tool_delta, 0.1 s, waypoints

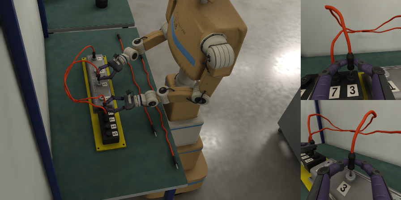R -150 1376 1307, -69 12 -72, -72 0 69, 11, tips 0 -12 145, 0 15 146. L -101 1374 1107, -98 12 -17, -17 0 99, 11, tips 0 13 145, 0 -14 145. Base. Camera 1501, 7 76 64, 100 -9 0

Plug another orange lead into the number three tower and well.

R487500502500500500489t500530482i500454466 L487500502500500500489t500469480i500545468 B500500500
